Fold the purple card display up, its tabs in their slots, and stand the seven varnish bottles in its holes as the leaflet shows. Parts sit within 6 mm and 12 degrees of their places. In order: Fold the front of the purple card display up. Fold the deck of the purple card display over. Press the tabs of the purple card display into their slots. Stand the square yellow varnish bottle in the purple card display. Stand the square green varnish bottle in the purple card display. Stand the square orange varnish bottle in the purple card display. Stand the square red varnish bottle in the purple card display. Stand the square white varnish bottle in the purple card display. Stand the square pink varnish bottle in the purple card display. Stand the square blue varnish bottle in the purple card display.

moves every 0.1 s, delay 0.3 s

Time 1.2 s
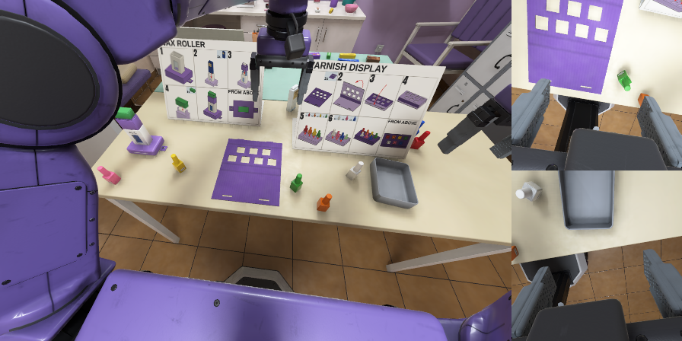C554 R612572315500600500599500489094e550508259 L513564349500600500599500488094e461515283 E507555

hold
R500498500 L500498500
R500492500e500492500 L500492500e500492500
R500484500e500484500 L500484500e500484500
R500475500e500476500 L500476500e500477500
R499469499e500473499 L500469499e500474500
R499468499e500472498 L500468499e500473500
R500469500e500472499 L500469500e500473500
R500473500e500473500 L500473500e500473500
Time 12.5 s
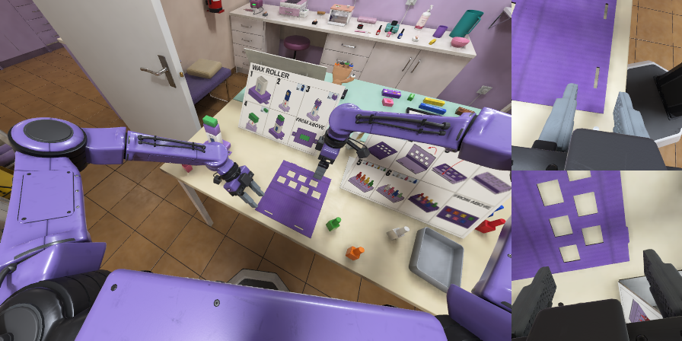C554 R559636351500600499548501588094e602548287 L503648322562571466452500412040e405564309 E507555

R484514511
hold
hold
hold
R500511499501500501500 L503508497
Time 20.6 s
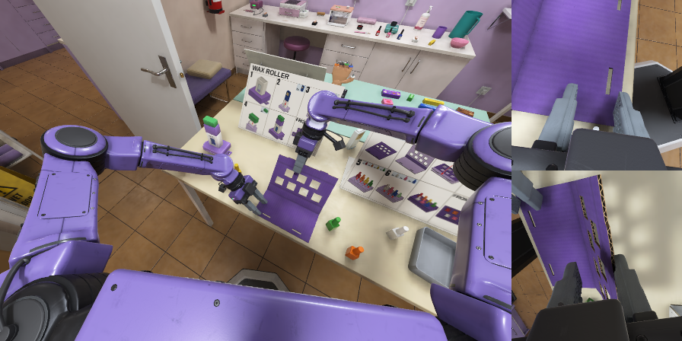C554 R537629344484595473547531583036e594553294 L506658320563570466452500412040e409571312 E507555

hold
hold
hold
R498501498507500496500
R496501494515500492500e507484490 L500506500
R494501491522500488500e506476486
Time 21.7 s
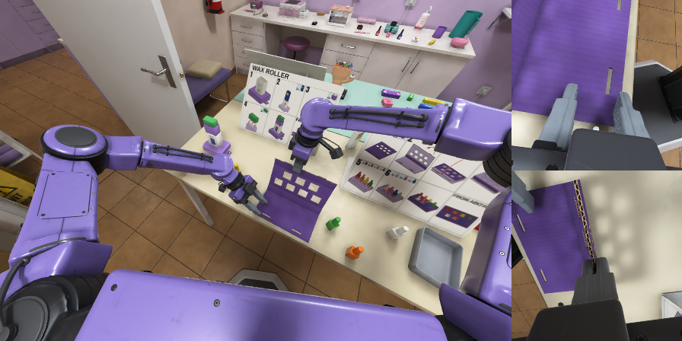C554 R535627341498600498549503587002e596546290 L506658320562570466452500412040e409571312 E507555

R494511490526500485500e461473498
R494511490525500485500e452476501
R494512491525500485500e443480503
R495512492526500485500e434485503
R496512494526500484500e426493503
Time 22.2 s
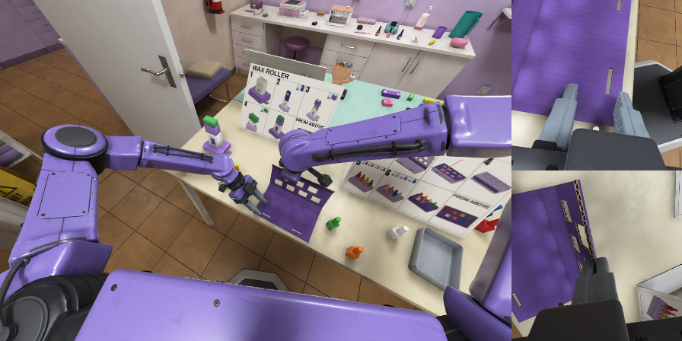C554 R533628336519591536545459579002e587532286 L506658320562570466452500412040e409571312 E507555

R497511496526500485500e423500502
R500511501524500486500e430510504
R503510506521500487500e449520509
R508511515e483525516
R513511523e513524520
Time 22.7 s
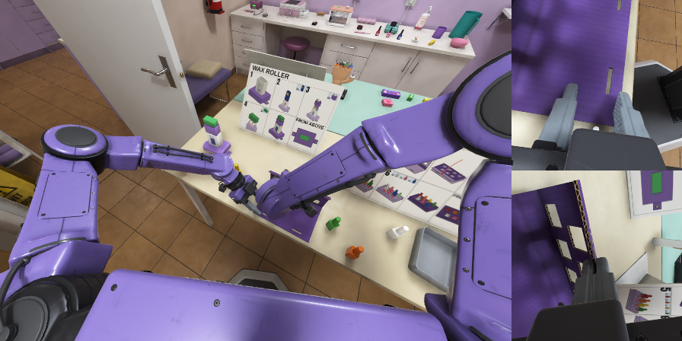C554 R531631332536565567532424556002e560526287 L506658320562570466452500412040e409571312 E507555

R518513531e529520519
R520515535
R519520534501501499500
R518525532505501497500
R516530528509501495500e490536518
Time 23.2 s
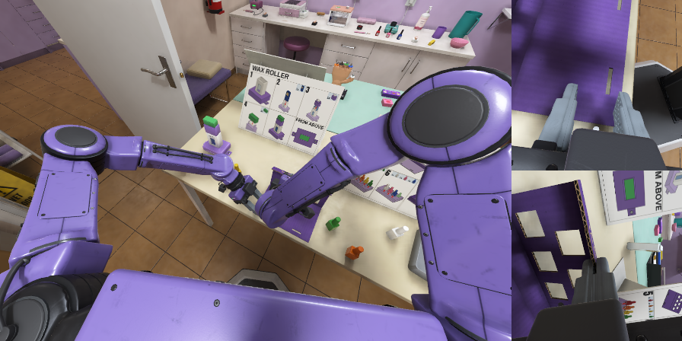C554 R535634340541550576525414544002e553534292 L506658320562570466452500412040e409571312 E507555

R514533525510501494500e494545520
R511532519509501494500e494544517
R508528514506501496500e491534511
R505514508497501501500e500508503
R502500503487501507500e520483496
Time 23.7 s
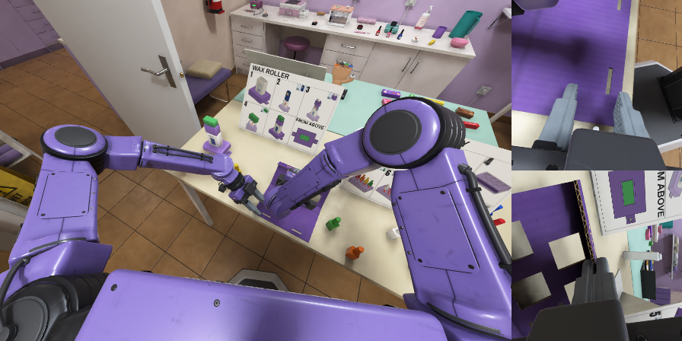C554 R542645352544540581520408535002e554546299 L506658320563570466452500412040e409571312 E507555

R500487498478501512500
R499480496473501515500
R498478494470501516500e558467481
R496478495470501517500e556478481
R496482495473501515500e546489484
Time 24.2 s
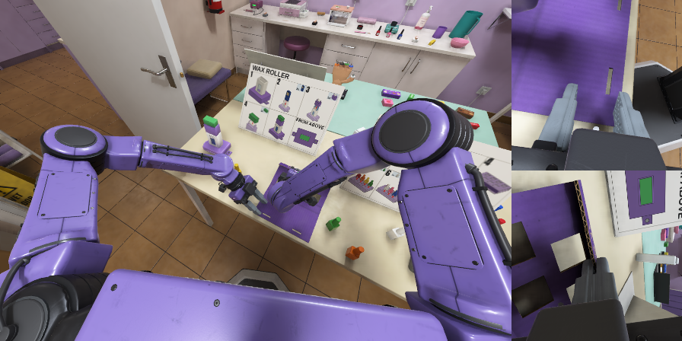C554 R543647354540554574526416547002e559547300 L506658320563570466452500412040e409571312 E507555

R497487497478500512500
R498492499487500508500
hold
hold
hold
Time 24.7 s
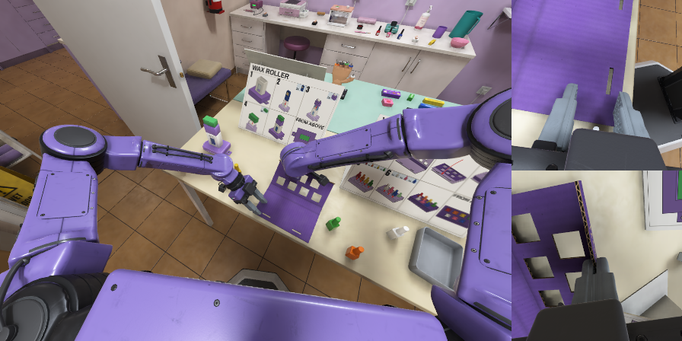C554 R542639351525585545542448574002e581538292 L506658320563570466452500412040e409571312 E507555

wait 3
R500501501499500500540 L500507500
R500501501499500501540
R497505500494499508540 L500508499
R493510499489497517522
R490515498484496526500
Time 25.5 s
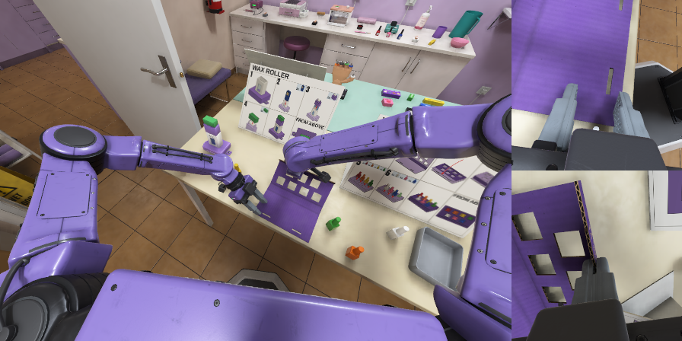C554 R541638351523587543543451576007e584538292 L506658320563570467453500412040e409571312 E507555

R487516497482495531500
R487515498482496534500e549550492
R486514500482497536500e543555492
R487513503484499537500e536558491
R488511504485501536500
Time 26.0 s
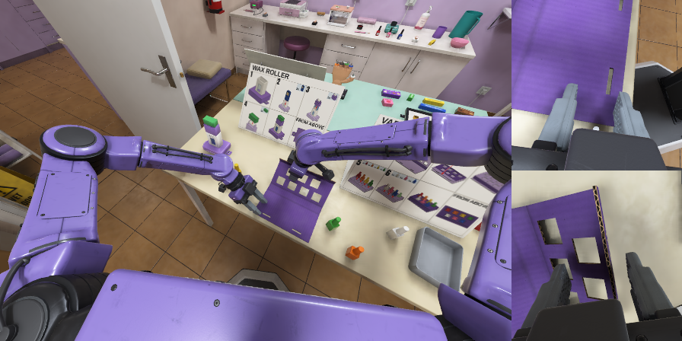C554 R538642350499596528549476584060e595546291 L506658320563570466453500412040e409571312 E507555

R489503499489502528500
R489494492493502518500
R487485484497501510500
R484479476
R483477472498500502500
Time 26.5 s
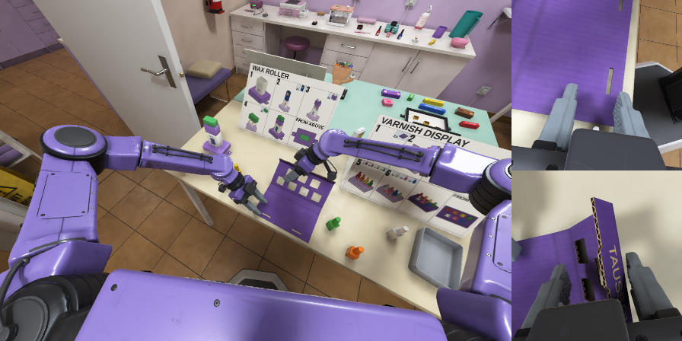C554 R533647350451587506549521585060e609568287 L506658320563570466453500412040e409571312 E507555

R482477470497500501500
R482479469496500502500e505487492
R481480468496500502500e506491492
R481485467496499502500e505493493
R480490465497499502500
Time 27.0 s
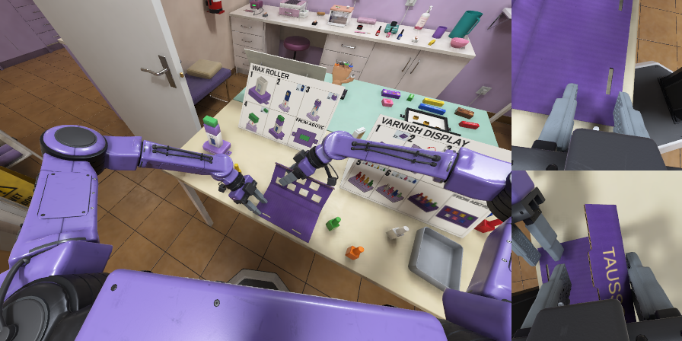C554 R526639340444583504548528583060e613564283 L506658320563570466453500412040e409571312 E507555

R479499465
R479505465
R481510467
R483513470
R485515474 L500508500
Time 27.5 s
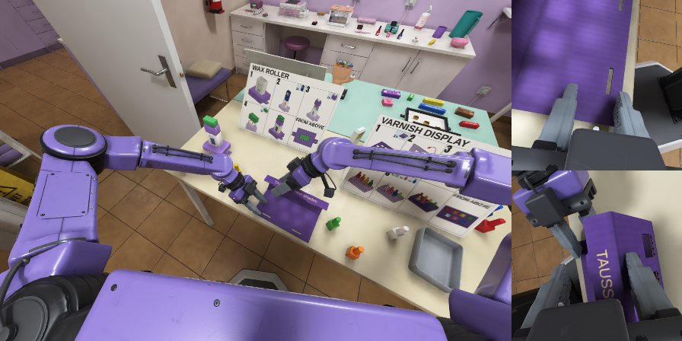C554 R518633326442582500547533582060e615560280 L506658320563570466452500412040e409571312 E507555

R487515478e495500506 L499507500
R491510485 L495502504500500501500
R495506491 L490497508500501501500
R497509495503500498500 L479493514
R497515495506500496500 L472488517500500501540
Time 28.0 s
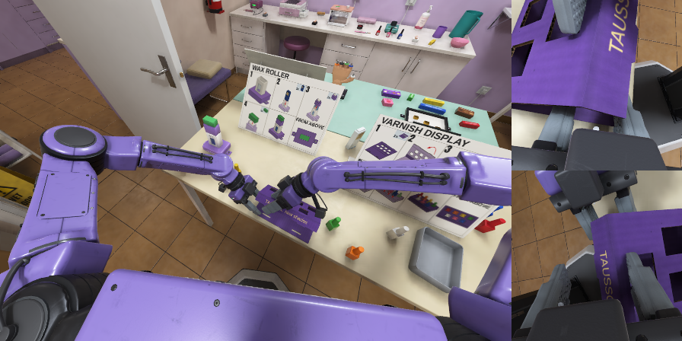C554 R511638313442581500547533582061e612558282 L506658320563570466452501412040e409571312 E507555

R497521495509500494500 L473482516501500503540
R497523494511500493500e477484514 L479477513502500504540
R498522495511500493500e478490514 L489474508503500506521
R499520496511500494500 L497475504503500506500
R499519498510500494500 L501482501503500505500
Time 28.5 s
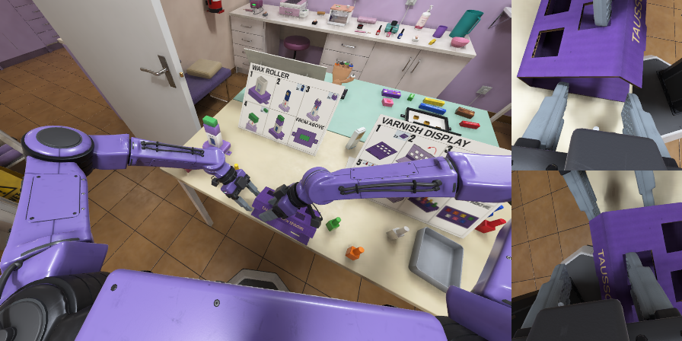C554 R509643310445583505548527584060e608555285 L498654324562571466451500413073e404568309 E507555

R500517499510500495500
R499512500
L500500500
R500502500501500499500
R500501500
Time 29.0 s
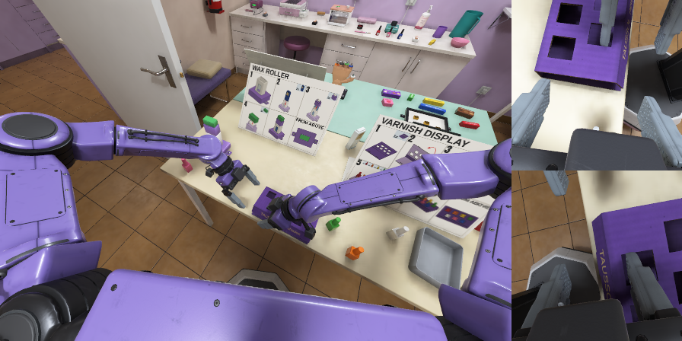C554 R508652308453586520549507587060e603557290 L495645326556577469452500412094e403559307 E507555

hold
hold
L509500495499501500500
L519500490
L528500485498500501500
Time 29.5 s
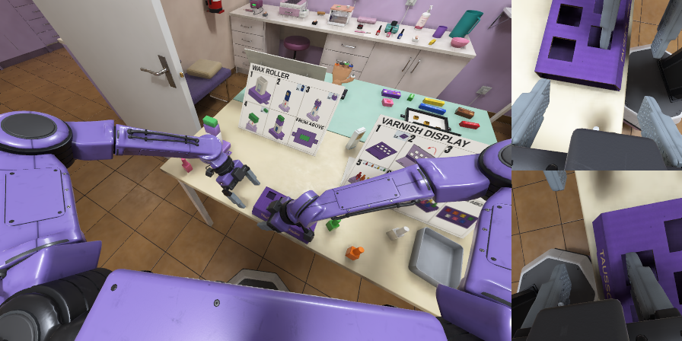C554 R508653308454586521549505587060e602558290 L496645326556577469451500413094e403559307 E507555

L532500483
L529504484
L524508487
L516513491
L509515495
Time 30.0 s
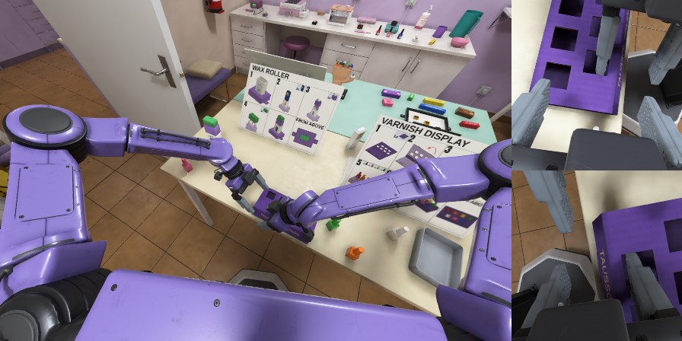C554 R508653308454586521549505587060e602558290 L505645321555577467451498413094e409558310 E507555

L504517497
L501516499500500500500
L500511499
L500505500500500500478
L501502502
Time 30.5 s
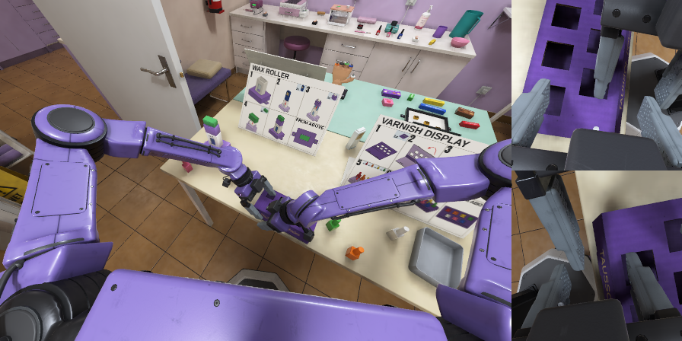C554 R508653308454586521549505587060e602558290 L510651318555577467451498413094e415560313 E507555

L502501504
L502500503500500500491
hold
hold
hold
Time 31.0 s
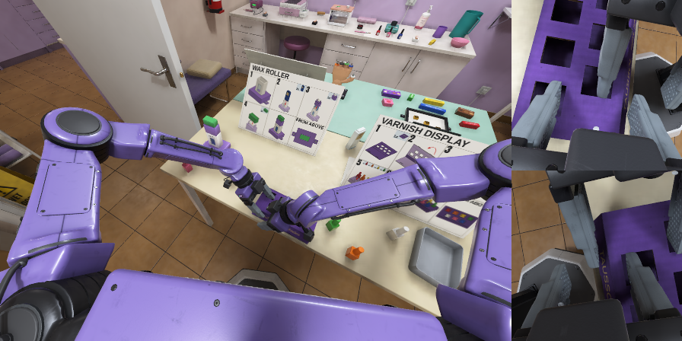C554 R508653308454586521549505587060e602558290 L511653319555577467451498413064e416562314 E507555

L501500501500500500490
hold
L500500500
hold
hold
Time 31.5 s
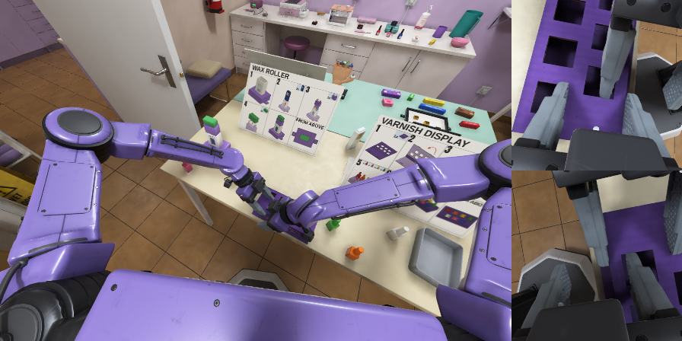C554 R508653308454586521549505587060e602558290 L511653319555577467451498413058e417563314 E507555

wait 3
R500503500 L500501500501500499500
R500505500 L500502500503500499500
R500506500 L500503500503500498500e495504499
R500506500 L500502500503500498500e495505499
R500506500 L500502500503500498500
hold
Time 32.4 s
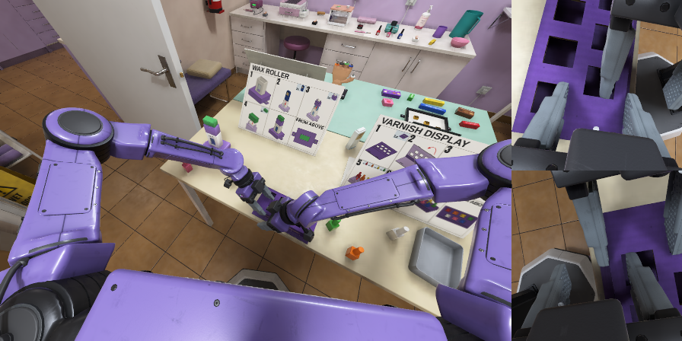C554 R508654308454586521549505587060e602558290 L511654319556577468451499413058e416563314 E507555

hold
hold
R500502500 L500499500499500501500
R500498500 L500497500497500502500
L500497500496500502500
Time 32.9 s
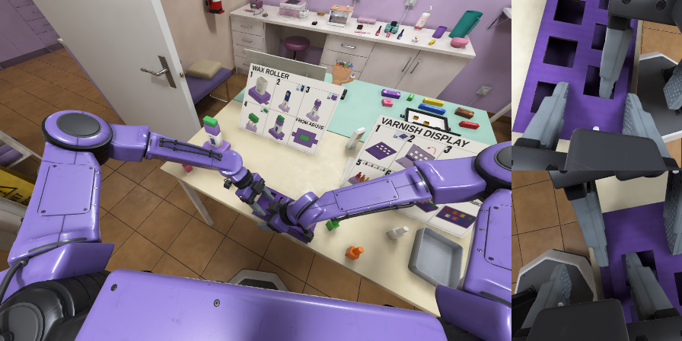C554 R508654308454586523549503587060e603560291 L511654319557577470451502413058e415564314 E507555

hold
hold
hold
L500499499500500500510
L500499499500500500504
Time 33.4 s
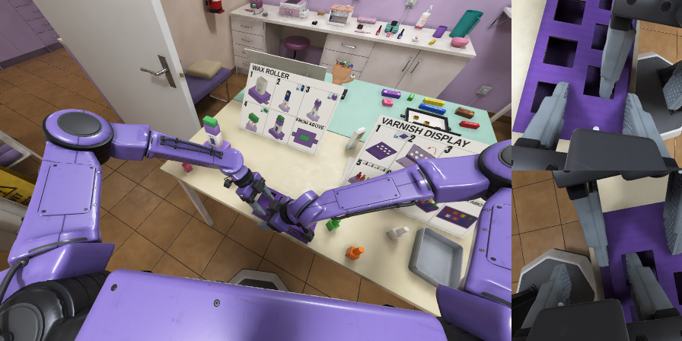C554 R508653308454586522549505587060e603558290 L511654319555577467451498413058e416563314 E507555

hold
L500501501502500499500
L500501501503500498500
L500501501503500498500
hold
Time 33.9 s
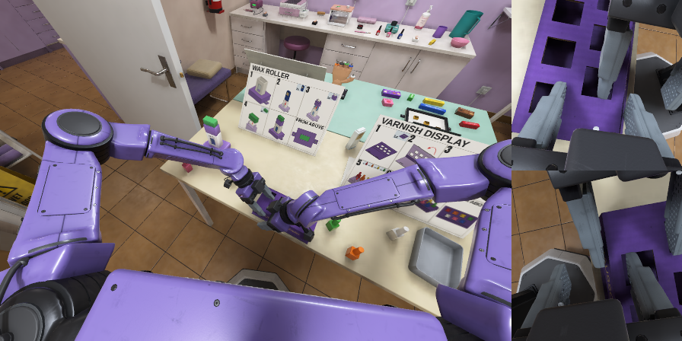C554 R508653308454586521549505587060e602558290 L511653319555577467451498413063e416563314 E507555

hold
hold
L500500501501500500490
L500500500501500500490
R500500500 L500500500
L500500499500500500500
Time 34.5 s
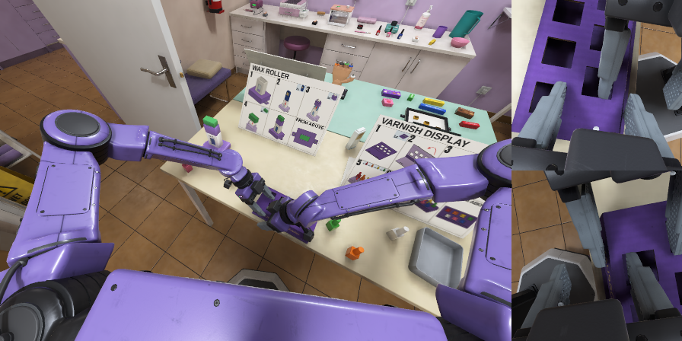C554 R508654308454586521549505587060e602558290 L511654319557576469451501413063e415563313 E507555

hold
hold
L500500500500500500506
hold
hold
R500502500 L500501500501500500500
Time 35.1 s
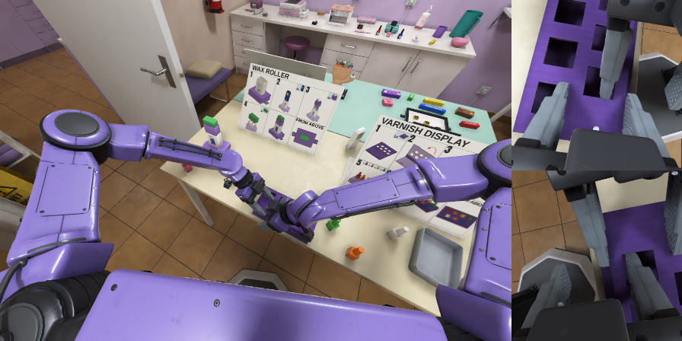C554 R508653308454586521549505587060e602558290 L511654319557576470451502413058e415563313 E507555

R500503500 L500502500502500499500
R500504500 L500503500503500499500
R500505500 L500503500503500499500
L500502500502500499500
hold
hold
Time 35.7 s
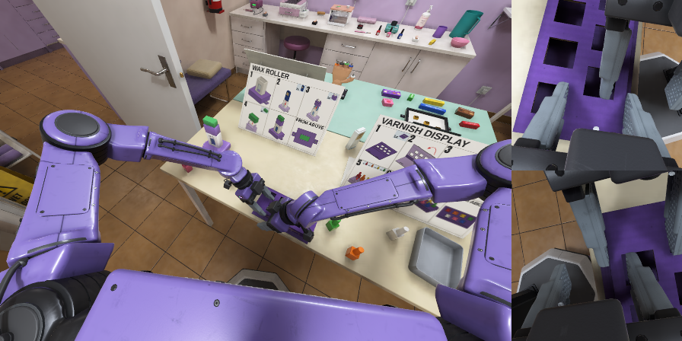C554 R508654308454586521549505587060e602559290 L511654319557576471451503413058e415564313 E507555

hold
hold
L500500500500500500512
hold
hold
hold
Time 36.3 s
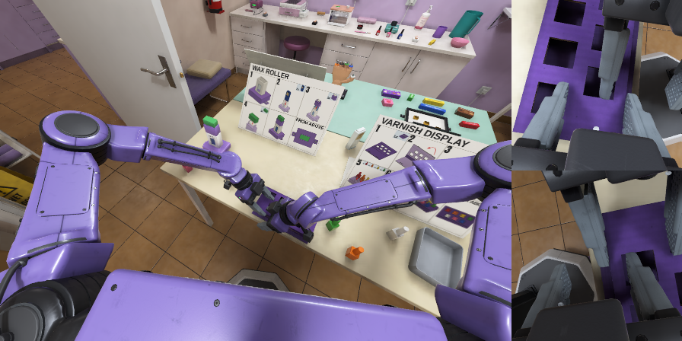C554 R508655308454586522549504587060e603559291 L511654319558576472451505413058e414564313 E507555

L500499500
L499493500
R500501500 L498485500
R500493500 L495479502
R500485500 L492477503
R500478499 L490478505
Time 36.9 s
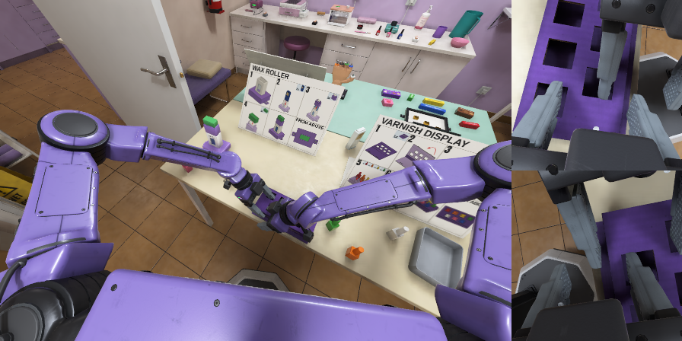C554 R508655308454586522549504587060e603559291 L511653319558576472451505413070e414563313 E507555

R500478499 L489481504
R500484499 L492488503
hold
hold
hold
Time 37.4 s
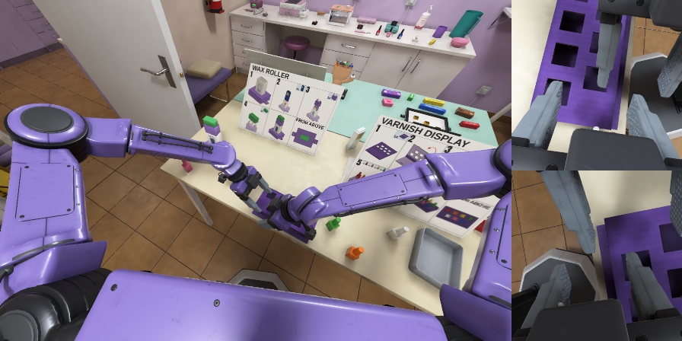C554 R508648308454586521549505587060e603554289 L507644321558576472451505413070e410558310 E507555

hold
hold
R501489500500500499500 L499490503502494504480
R505478501499500497490 L496481509503487509500
R517474505498500495500 L487478522504478516500
R531477508497500493500e510472475 L478482535504470520500
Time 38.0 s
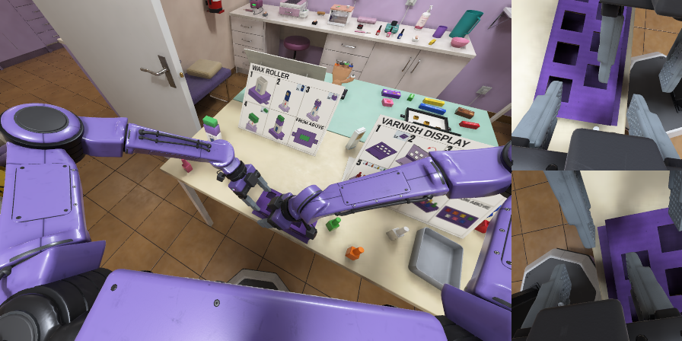C554 R508647308454586521549505587060e602552288 L507643321558576472451505413070e409557309 E507555

R546482514496500491500e522484470 L469487548503465524500
R556487517495500490500e530496468 L464490556502462526500
R562489519494499490500e532503468 L460491560499461528500
R564490519494499489500e530507470 L459492558496461528500
R564490518494499489500 L462496552495464526500
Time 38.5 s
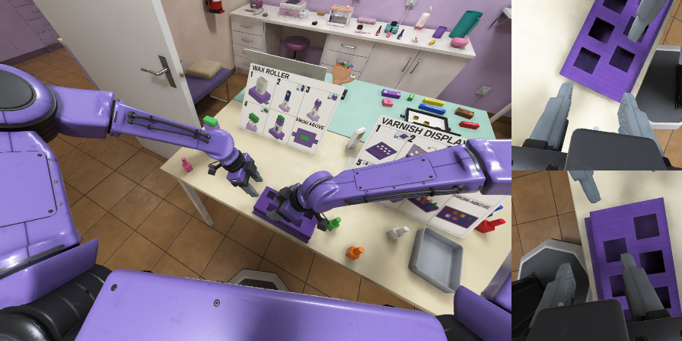C554 R520637312462591518550503587050e609541277 L499636334543590495487501401050e421533303 E507555

R564491519495500489500 L468502544495468522500
R564491519495500489500 L478512530496476516500
R565491520495500488500e512504482 L487519518497485511500
R565490519494500488500 L493518507498492506500
R565490519494500488500 L497510503
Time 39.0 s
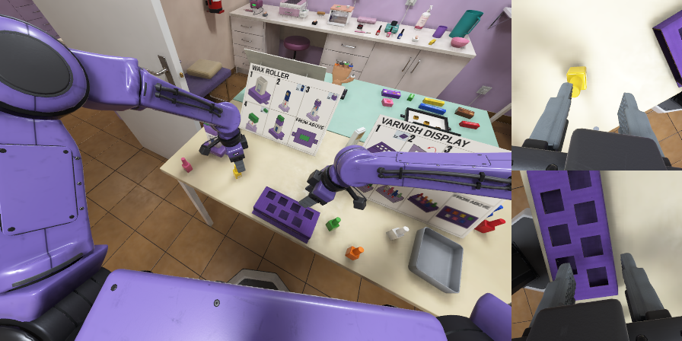C554 R546633320476596511550502587050e619543265 L483635356507600502539499408050e441528302 E507555

R564490519495499489500
R562490518495499489500
R553492515496500490500e501500499
R542493512497500492500
R526497507498500495500
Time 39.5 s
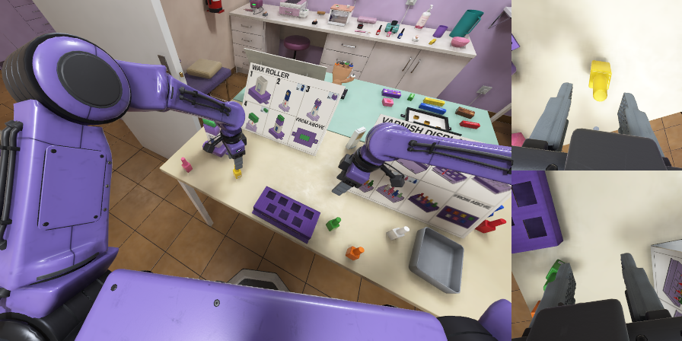C554 R571628327490599504549501587050e622544261 L481639359500600500548500412050e445531304 E507555

hold
hold
hold
hold
L500509499500499500500
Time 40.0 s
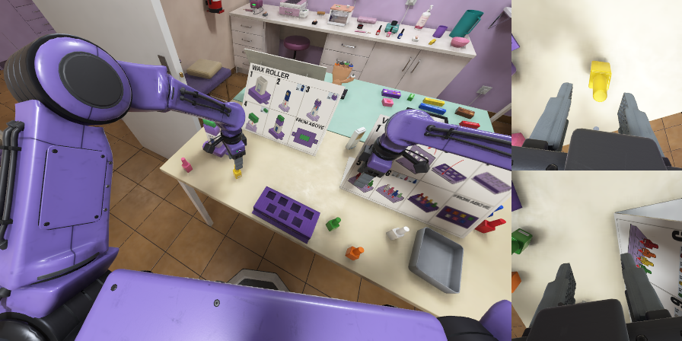C554 R587626332499600500549501587050e622544260 L481639359500600500548500412050e445531304 E507555

L501519498500498499500
L501529497499497499500
L501531497
L500528498500498500500
L500522499
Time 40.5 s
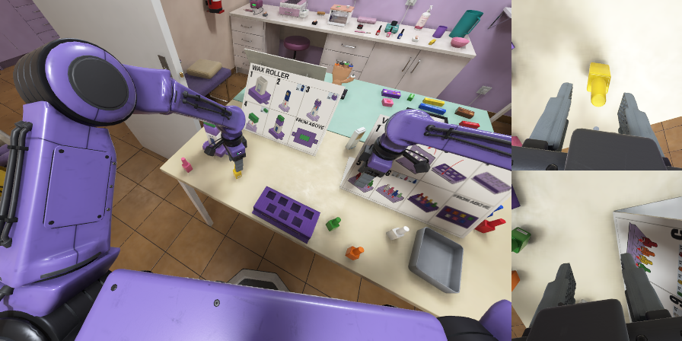C554 R587626332500600500549500587050e622544260 L481643358500600500549500413050e446532305 E507555

L500513500
L500506500500500500468
hold
hold
hold
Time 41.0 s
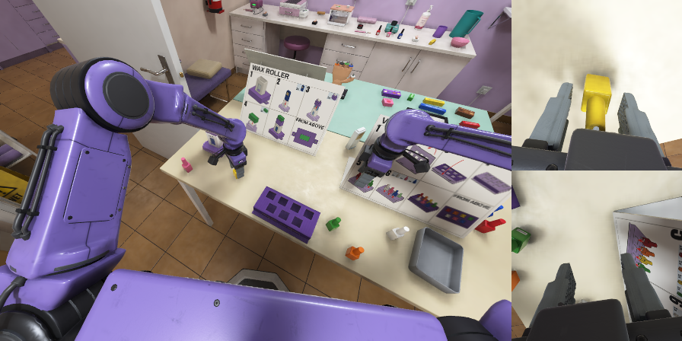C554 R587626332500600500549500587050e622544260 L481653358500600500551500414049e448538309 E507555

L500498500
L500488500
L501475499500502500500
L504461496500509500500
L510454491500517500500
L522460483500524500500
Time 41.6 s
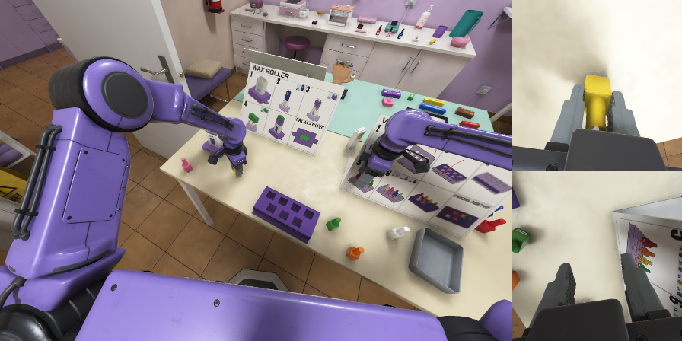C554 R587626332500600500549500587050e622544260 L481651358500600500551500414027e448538308 E507555

L534472475500527500500
L543487468500527500500
L549496464499526500500
L551502463500525500500e522501497
L552504461500524500500
